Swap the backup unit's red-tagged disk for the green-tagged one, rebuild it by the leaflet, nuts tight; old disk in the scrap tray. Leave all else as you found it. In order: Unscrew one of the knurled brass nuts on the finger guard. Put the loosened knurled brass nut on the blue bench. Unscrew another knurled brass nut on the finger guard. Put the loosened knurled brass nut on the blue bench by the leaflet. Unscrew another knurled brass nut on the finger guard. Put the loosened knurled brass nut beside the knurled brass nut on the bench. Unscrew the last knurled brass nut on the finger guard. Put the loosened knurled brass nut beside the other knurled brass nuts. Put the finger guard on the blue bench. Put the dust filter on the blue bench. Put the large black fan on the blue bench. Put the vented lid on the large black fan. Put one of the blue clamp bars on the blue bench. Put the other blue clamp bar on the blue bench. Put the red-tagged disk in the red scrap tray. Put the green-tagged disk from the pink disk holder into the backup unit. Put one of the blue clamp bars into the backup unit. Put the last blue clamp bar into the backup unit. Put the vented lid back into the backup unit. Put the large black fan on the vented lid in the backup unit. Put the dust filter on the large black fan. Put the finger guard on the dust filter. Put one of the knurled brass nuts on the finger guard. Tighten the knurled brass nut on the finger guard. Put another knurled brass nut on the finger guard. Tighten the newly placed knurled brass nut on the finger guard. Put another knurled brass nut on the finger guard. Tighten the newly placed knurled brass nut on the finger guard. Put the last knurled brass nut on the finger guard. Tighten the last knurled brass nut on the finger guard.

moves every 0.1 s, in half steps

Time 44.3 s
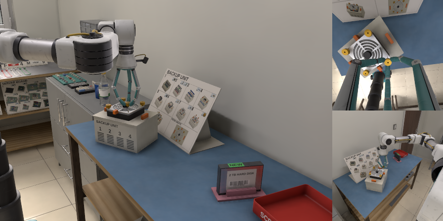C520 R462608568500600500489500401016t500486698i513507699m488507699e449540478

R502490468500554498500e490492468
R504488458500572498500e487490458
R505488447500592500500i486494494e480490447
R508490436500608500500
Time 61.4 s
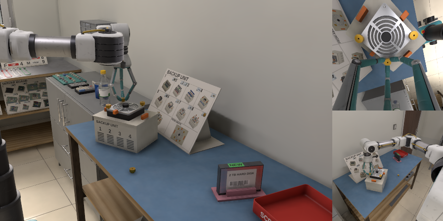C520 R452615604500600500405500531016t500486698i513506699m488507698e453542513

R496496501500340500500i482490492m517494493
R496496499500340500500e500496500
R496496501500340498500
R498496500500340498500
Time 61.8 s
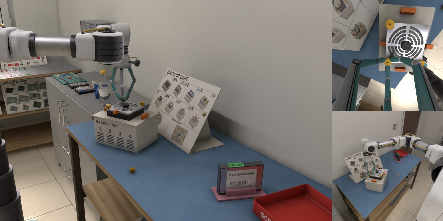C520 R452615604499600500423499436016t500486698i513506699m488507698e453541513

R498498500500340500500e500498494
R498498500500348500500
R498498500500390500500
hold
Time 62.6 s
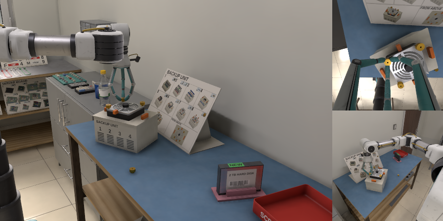C520 R452615604500600500506500400016t500486698i513507699m488507698e453541513

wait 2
Rt500508497i486492494m513496495
R496498501500508500500t500503499i495497498m505499498
R496498501500550500500t500499500i501500500m499500500
R496498501500598500500t500499500i501500500m499500500e500500494
R498498500500636500500t500498500i501501500m499500500
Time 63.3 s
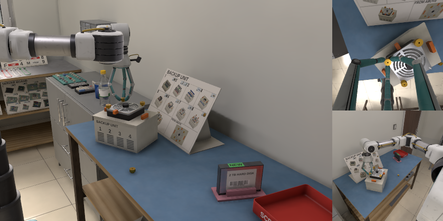C520 R452615604500600500484500401019t500484698i515507699m486508699e453541513

R498498499500652500500t500498500i501502500m498501500
R496498499500658500500e500502500
R496498501500660500500
R496498501500660500500t500499500i502501500m499501500
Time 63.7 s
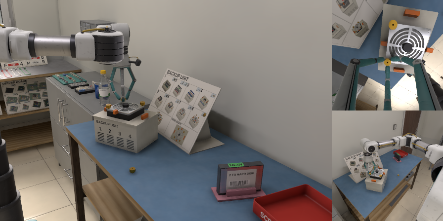C520 R452615604500600500415500448023t500482698i516509699m484509699e453541512

R496498501500660500500t500498501m498501501e500504500
R498498500500660500500t500498501i502501500
R498498500500660500500t500498501
R496498501500658500500e500504500
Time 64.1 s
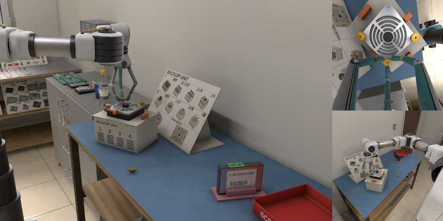C520 R452615604500600500406500534028t500480699i518510699m483510699e453542512

R496498501500658500500
R498498500500660500500e500496502
R498498500500660500500
R498498500500660500500
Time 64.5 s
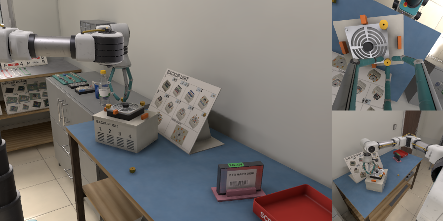C520 R452615604500600500468500595028t500479699i518510699m483510699e453542512

R496498501500660502500
R496498501500660502500e500504500
R496498501500660500500
R498496500500660500500
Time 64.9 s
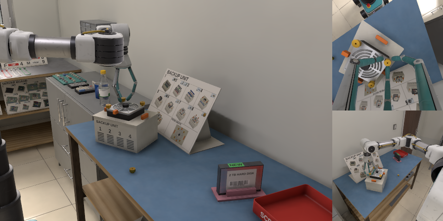C520 R452615604500600500554500584028t500479699i518510699m483510699e453543513

R496498501500660500500
R498498499500658500500e500508498
R498498499500658500500
R496498501500660500500e500502500
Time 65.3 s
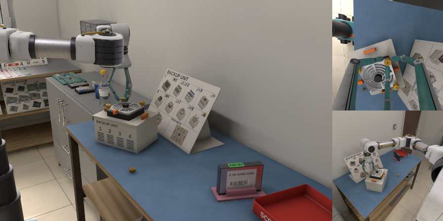C520 R452615604500600500599500511028t500479699i518510699m483510699e453544513

R496498501500660500500
R496498501500660500500
R498496500500652500500
R496498501500610500500e500502500
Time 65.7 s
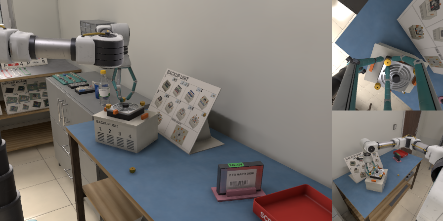C520 R452615604500600500571500429028t500479699i518510699m483510699e453545513

hold
hold
R496498501500506498500
hold
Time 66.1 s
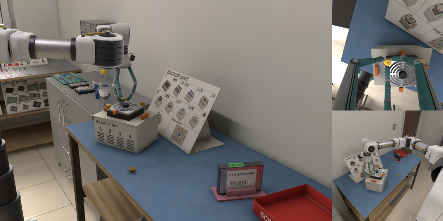C520 R452615604500600500550500413028t500479699i518510699m483510699e453544513

hold
R498498500500500500500
Rt500505500i496498500m504498500
hold
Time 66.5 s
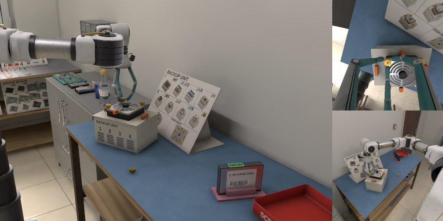C520 R452615604500600500549500413023t500483700i516509699m485509700e453544513

Rt500505500i496498500m504498500
Rt500502499m503498499
R496498501500474500500t500507497i491495497m510494496
R496498499500426500500t500513495i484491494m516490493
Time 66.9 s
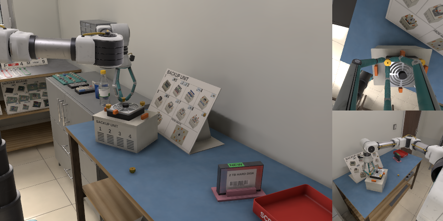C520 R452615604500600500555500416017t500486699i513507699m487507699e453544513

R496496501500380500500t500514495i482490492m519489492
R496496499500354500500t500511496i486492494m516492494e500496494
R496496499500344500500t500509498i489494496m513493496
R498496499500340500500t500510497i488493495m515492494
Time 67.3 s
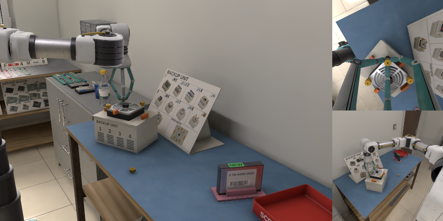C520 R452615604500600500598500480016t500486699i513507699m487507699e453544513

R498496500500340500500t500512496i485492494m517491493e501492496
R498496500500340500500t500513495i483491493m519489492
R498496500500340500500
R498496500500340498500t500513496
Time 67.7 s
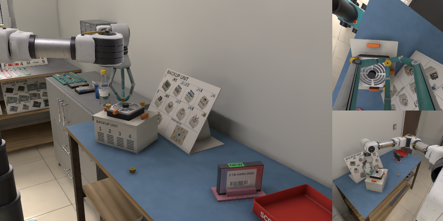C520 R452615604500600500583500555015t500486698i512507699m487507699e453543512

R498496500500340500500e500496500
R498496500500340500500
R499496502500340500500
R499496502500340500500e500494500
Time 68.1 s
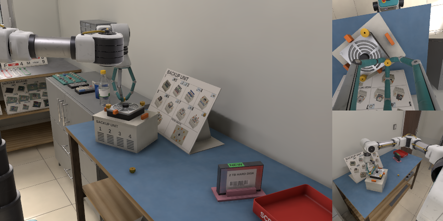C520 R452615604500600500509500600015t500486698i512507698m487507699e453543512

R497496503500340500500
R497496503500340500500
R496498501502340500500e501492496
R496498501502340500500
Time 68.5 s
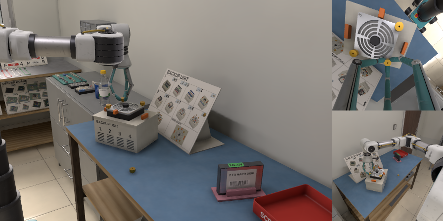C520 R453615604499600500420500560015t500486699i513507699m487507699e453542513

R496496501500340500500
R496496501500342498500
R497496503500342498500
R494498501500340500500e500498500
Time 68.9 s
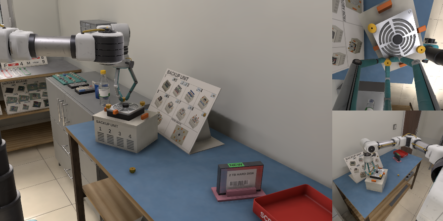C520 R453615604500600500403500476015t500486699i512507699m487507699e453542512

R494498501500340500500
R494498501500340500500
R494498501500340500500e500496500
R496496501500340500500
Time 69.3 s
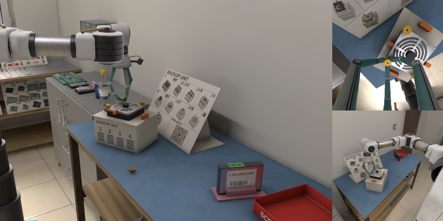C520 R453615604500600500458500409015t500486699i513507699m488507699e453541513

R496496501500366500500
R496498499500414500500
hold
Rt500508498i489495496m513493495
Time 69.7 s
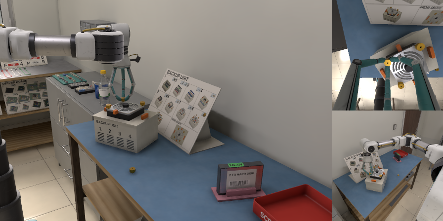C520 R453615604500600500505500400015t500486699i513507699m488507699e453541513

Ri488494496m514493495
Rt500511497i486493495m516492494
Rt500507498i491496497m510495497
Rt500502499i497499499m503498499
R496498501500506500500t500499500i500501500m499500500
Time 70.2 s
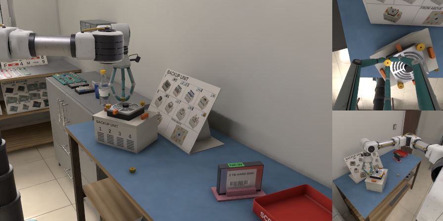C520 R452615604500600500506500400017t500485699i513507699m487507699e453541513

R496498501500544500500t500499500i501501500
R496498501500588500500t500498500i501501500m498501500e500498500
R496496501500624500500t500498500i501501500m498501500
R498496500500640498500t500497500i502502500m497501500
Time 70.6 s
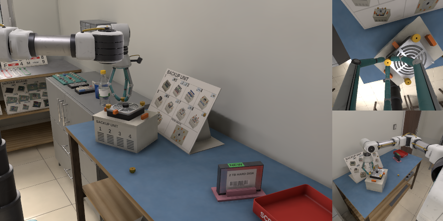C520 R452615604499600500469500405022t500483699i516508699m485509699e453541513

R498496500500644498500m498501500
R498498500500646500500t500498500e501500496
R496498501500646500500m499501500
R496496501500646500500
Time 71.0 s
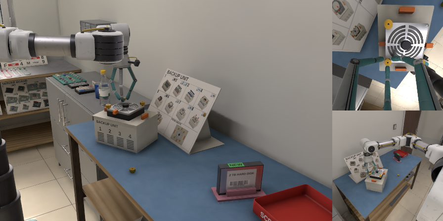C520 R452615604500600500410500457027t500480699i517510699m483510699e453541513

R496496501500646500500t500499500i501501500
R498496500500646500500
R498498500500646500500e500500500
R498498500500646500500
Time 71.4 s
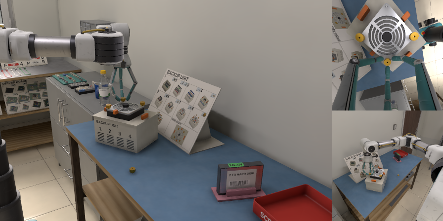C520 R452615604500600500407500537029t500479699i518510699m482510699e453542512

R496498501500646500500
R496498501500646500500
R496498501500646500500
R498498500500646500500e500500500
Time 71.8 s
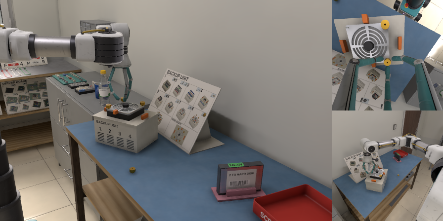C520 R452615604500600500464500593029t500479699i518510699m482510699e453542513

R498498500500646500500
R498496500500638500500
R496498499500600500500
R496498499500556500500
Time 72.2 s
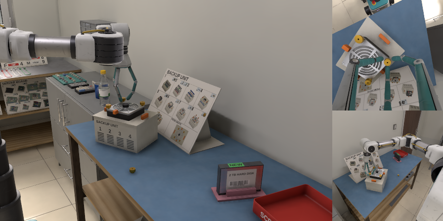C520 R452615604500600500538500592029t500479699i518510699m482510699e453542513

hold
hold
hold
hold
Rt500504500i496498500m504498500
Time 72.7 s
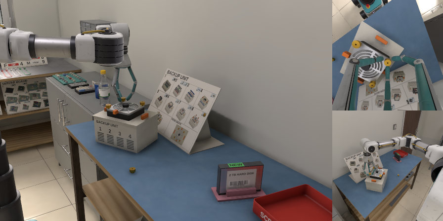C520 R452615604500600500547500589028t500479699i518510699m483510699e453543512

hold
Rt500504500i496498500m504498500
R498498500500492500500t500501500i499499500
R498498500500454500500t500504498i494496497m508496497
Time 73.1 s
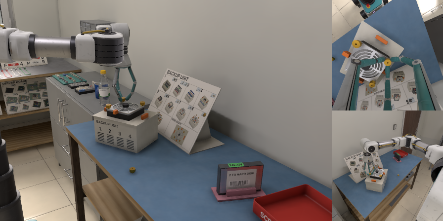C520 R452615604500600500545500590020t500484699i514508699m486508700e453543512

R496498501500410500500t500509497i488493496m513492495
R496498501500376500500t500504499i494496498m508496497e500498500
R496496501500360500500t500504499i493495498m510496497
R496496501500356500500t500506498i491494497m512496496
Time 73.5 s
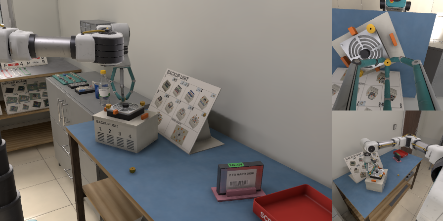C520 R452615604500600500490500600017t500485698i513508699m486506699e453542512

R496498501500354500500t500508497i489493495m514495495e500494500
R496498501500354500500t500509497i487492495m516494494
R496496501500354500500t500511496i486491494m518493493
R496496501500354500500i485490493m519493493
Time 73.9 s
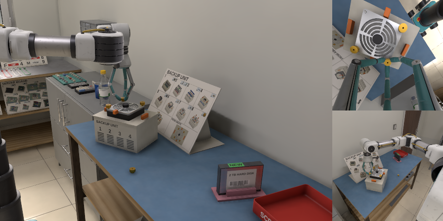C520 R452615604499600500415500552016t500486698i512507698m487506699e453542513

R496496501502354500500e501494496
R496496501501354498500
R496496501501354498500
R496496499500354498500
